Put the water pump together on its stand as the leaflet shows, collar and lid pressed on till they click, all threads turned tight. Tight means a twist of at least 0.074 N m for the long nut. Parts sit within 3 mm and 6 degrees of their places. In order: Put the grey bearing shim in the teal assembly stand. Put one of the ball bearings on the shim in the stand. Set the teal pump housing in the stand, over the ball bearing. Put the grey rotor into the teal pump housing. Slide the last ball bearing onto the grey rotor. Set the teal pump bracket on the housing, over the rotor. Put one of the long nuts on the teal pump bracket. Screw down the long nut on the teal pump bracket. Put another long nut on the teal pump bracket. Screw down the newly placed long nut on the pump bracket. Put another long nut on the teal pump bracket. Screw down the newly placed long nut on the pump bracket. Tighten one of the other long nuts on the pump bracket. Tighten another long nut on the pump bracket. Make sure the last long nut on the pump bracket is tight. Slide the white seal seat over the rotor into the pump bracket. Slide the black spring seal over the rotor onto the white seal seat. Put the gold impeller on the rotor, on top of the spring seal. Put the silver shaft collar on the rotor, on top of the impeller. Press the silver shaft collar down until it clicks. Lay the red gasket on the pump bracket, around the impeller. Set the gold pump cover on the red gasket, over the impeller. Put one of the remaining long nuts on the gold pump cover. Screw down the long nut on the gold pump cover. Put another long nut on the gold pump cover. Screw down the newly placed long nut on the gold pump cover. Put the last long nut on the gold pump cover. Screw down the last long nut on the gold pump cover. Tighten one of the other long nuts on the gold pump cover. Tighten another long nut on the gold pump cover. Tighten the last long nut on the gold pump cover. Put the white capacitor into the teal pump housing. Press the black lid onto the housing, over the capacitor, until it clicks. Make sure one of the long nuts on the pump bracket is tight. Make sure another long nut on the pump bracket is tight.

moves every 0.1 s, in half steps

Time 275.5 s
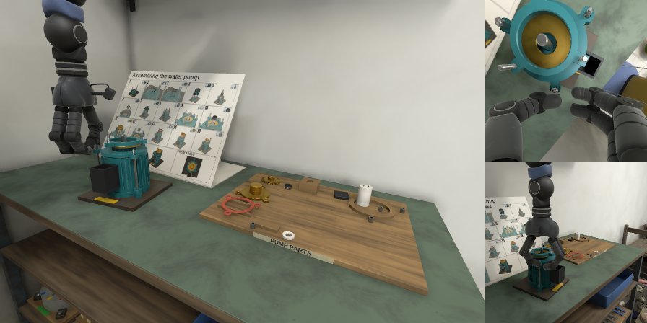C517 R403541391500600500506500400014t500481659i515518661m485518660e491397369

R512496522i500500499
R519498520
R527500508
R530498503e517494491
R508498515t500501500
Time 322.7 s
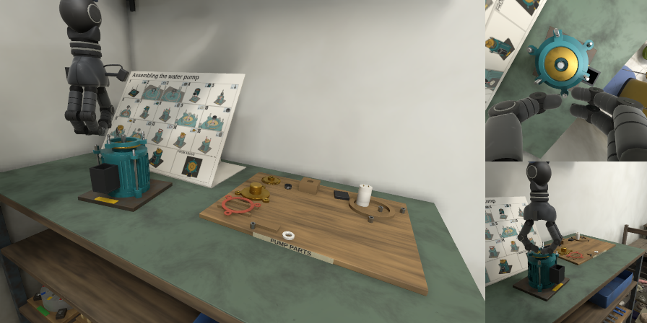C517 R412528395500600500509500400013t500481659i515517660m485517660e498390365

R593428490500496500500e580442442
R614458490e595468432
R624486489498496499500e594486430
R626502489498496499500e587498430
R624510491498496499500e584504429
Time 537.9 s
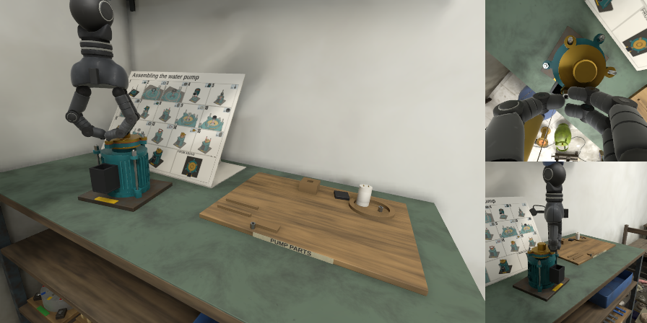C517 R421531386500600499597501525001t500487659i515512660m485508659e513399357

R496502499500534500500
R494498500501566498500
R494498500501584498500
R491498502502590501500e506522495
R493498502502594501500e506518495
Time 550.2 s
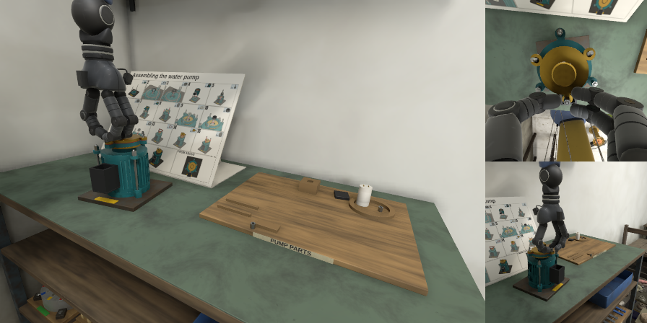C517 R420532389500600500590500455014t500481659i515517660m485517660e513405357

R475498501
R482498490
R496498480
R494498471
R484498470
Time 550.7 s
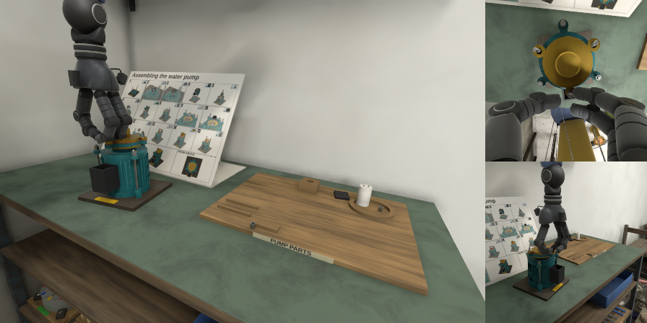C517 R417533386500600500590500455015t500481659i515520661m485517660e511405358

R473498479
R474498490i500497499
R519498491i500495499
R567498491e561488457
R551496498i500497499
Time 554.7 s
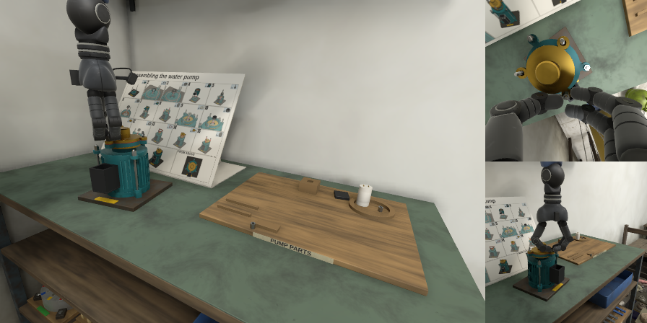C517 R419532387499600500566500425006t500484658i515516660m485509657e514408356

R502498492500406500500m500503501
R504498495500406500500m500504502
R503498497500406500500t500500501m500504502e497470503
R505498497500406500500
R504496499500404500500
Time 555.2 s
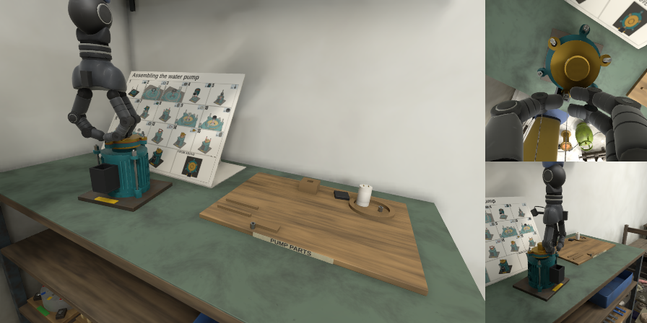C517 R420532386500600500600500504008t500484658i515515660m485514659e513402357

R504496499500424500500t500505500i500495500m500497501
R501500498500462500500
R498502499t500501500i500495500m500496501
R498500499500502500500t500499500i500500499m500495501
R496500499500522500500t500501499i500498499m500500499
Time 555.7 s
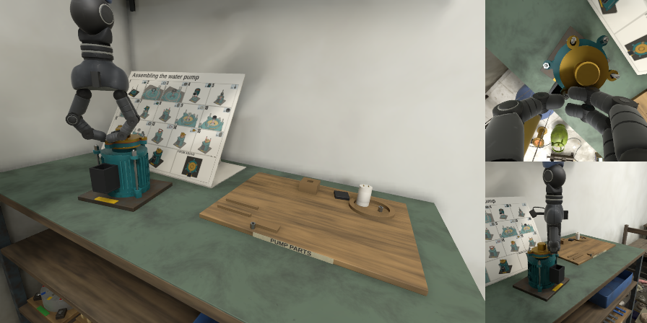C517 R421533386500600500596500528002t500485659i515512660m485509661e513400357

R494498498500556500500t500505497i500496498m500498498
R492498498500584500500t500508496i500494497m500497497e502520499
R490498499500594500500t500509495i500493496m500496497
R492498500500594500500
R493498502500596500500i500491496m500498499
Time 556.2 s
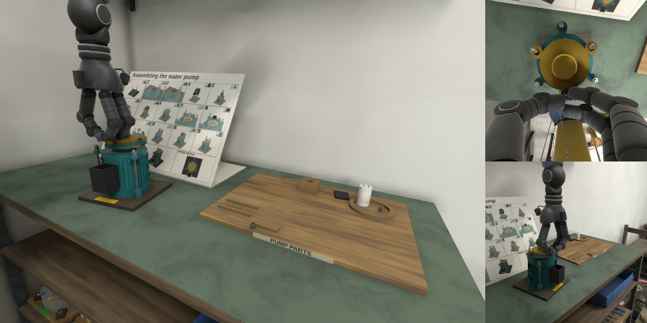C517 R419533387499600500587501451000t500487659i515512660m485505657e513405356

R493498502501598498500e501526498
R495498503501598498500
R495498503500586500500t500506496i500494497
R498500499500548500500t500501499i500498499
R499498498t500499500i500501500m500502500e502494501
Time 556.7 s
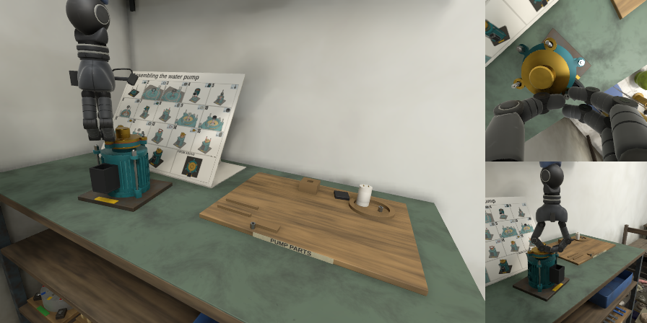C517 R418533388500600500537500407000t500487659i515512661m485505656e514411356

R499496498t500497500i500503500m500503500e497484503
R497494497500496500500t500497500i500504500m500504500e499480502
hold
Ri500501500m500505502
Rm500505503
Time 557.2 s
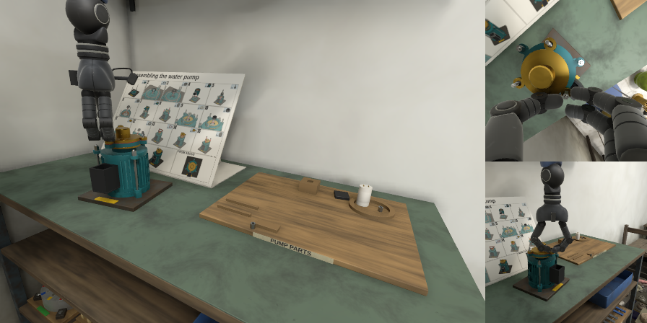C517 R418532387500600500538500408006t500484659i515516661m485509657e513407357

Rm500505503
R498498499500488500500
R499496498500450500500i500499500m500502501
R502496494500418500500
R502496494500404500500e499474502
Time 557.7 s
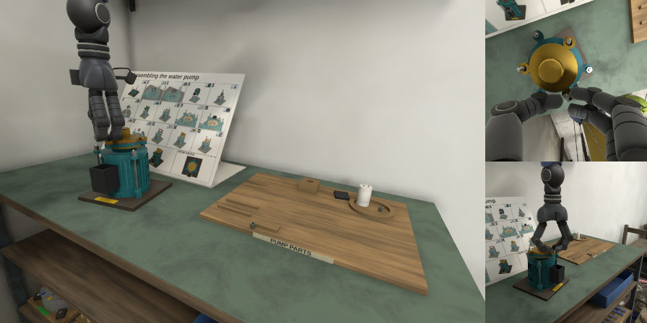C517 R419532387499600500573500432009t500483659i515515661m485514660e513405357

R504498495500402500500m500501500
R503496497500404500500
R506498495500406500500
R505498497500406500500e498474501
R504498499500414500500t500504500i500495499m500496500
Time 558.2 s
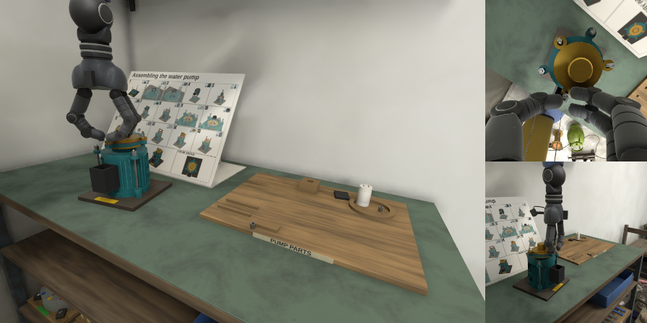C517 R420532387500600500599500515009t500483659i515515661m485515660e511398358

R500498500500448500500t500505500m500495500
Rt500502500i500495500m500495500
R498498499t500499500i500500499m500495500
R498500499500508500500t500501499i500498499m500500499
R494500498500542500500t500505497i500496498m500498498
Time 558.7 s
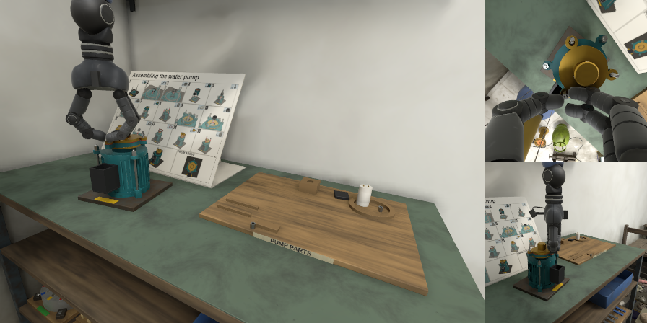C517 R421532387500600500597501524003t500485659i515512660m485509659e511396358

R492498498500576500500t500507497i500495498m500498498
R492498500501590498500t500505497i500496498m500498499
R492498500501594498500t500505497i500495497e504524499
R491498502500596500500t500506496i500494497m500498499e505522497
R493498502500596500500t500507496i500493496e506526495
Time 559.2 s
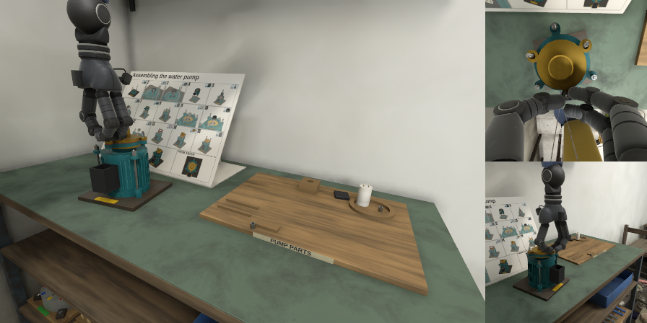C517 R419532387500600500581500442000t500487658i515513660m485506658e512403357

R493498502500598500500m500498499
R494498505500596500500t500506497i500494497
R496500501500564500500t500502499i500497499m500500499
Rt500499500i500500499m500501500
R497498497t500497500i500501500m500503501
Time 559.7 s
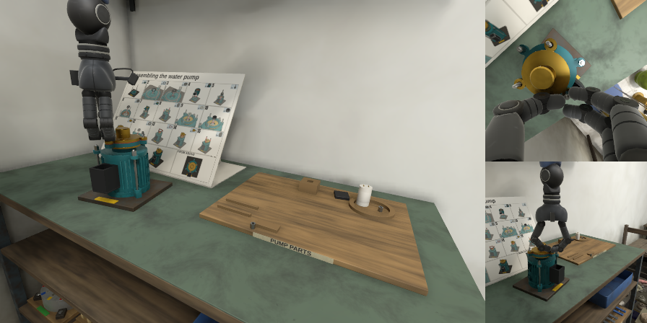C517 R418532388499600500537500407000t500487658i515513660m485506657e513408357

R497496497501496498500t500496500i500503500m500504501
R499494496501466498500e499484502
R502496494500428500500t500499500m500504501
R502496494500410500500i500500499m500505501
R502496494500406500500i500499500m500505502e502476501
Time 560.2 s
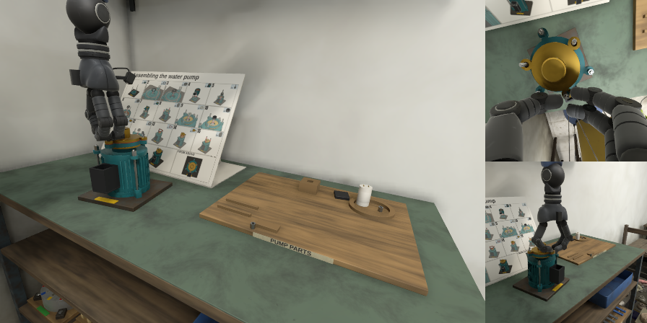C517 R419532387500600500574500432007t500484658i515516660m485511658e512404357

R504498495500406500500
R505496497500406500500
R505498497500406500500
R504496499500406500500e498472501
R502498499500428500500t500505501i500495500m500495501
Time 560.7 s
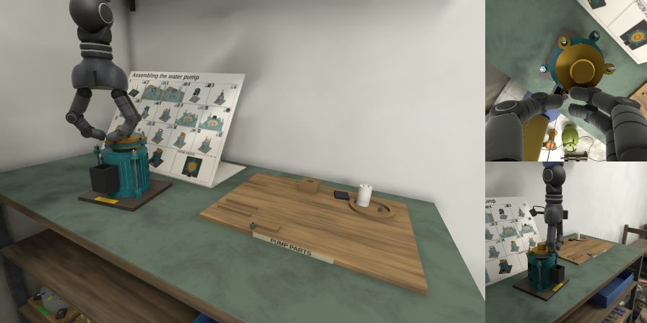C517 R421532387500600500598500522008t500484658i515515660m485514660e511397358

R498500499500466500500
Rt500499500i500495500m500495500
Rt500501499i500498499m500499499
R496500499500524500500t500504497i500496497m500498498
R492500498500560500500t500508496i500494496m500496497
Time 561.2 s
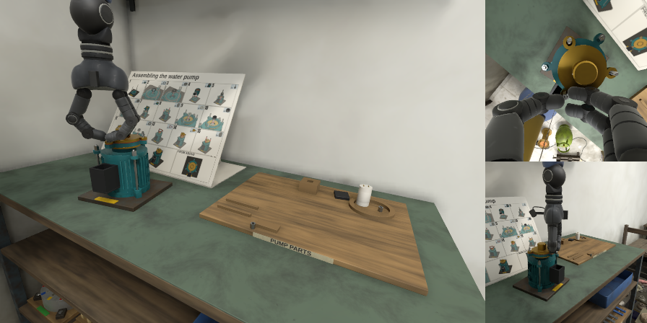C517 R420532387500600500599500517001t500486658i515512660m485509659e511397358

R492498498500586500500t500505497i500496497m500498498
R492498500500594500500t500505497i500495497m500498499
R491498502500594500500t500506497i500493497e502522499
R493498502500596500500t500507496i500493496m500498499
R493498502500598500500i500492496
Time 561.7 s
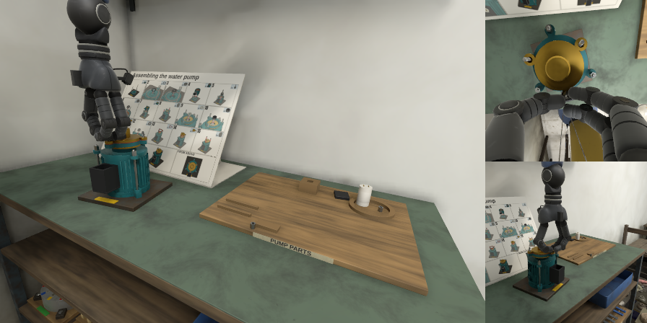C517 R419532387499600500575501434000t500487658i515513660m485506657e513403357

R493498502500598500500
R495498503501582498500t500504498i500495498
R496498501498544499500t500501500i500499500m500501501e500506500
R497498497500512500500t500498500i500501500m500502501
R499496498500498500500t500497500i500503500m500504501
